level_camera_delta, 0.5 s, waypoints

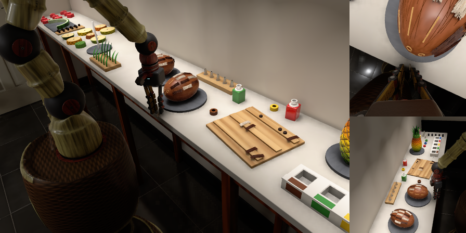R -140 633 1020, 0 100 0, 90 0 -44, 22. Base. Camera 1510, -6 55 83, 99 11 0

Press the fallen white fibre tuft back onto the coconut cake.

R494500502500500500500 B500500500
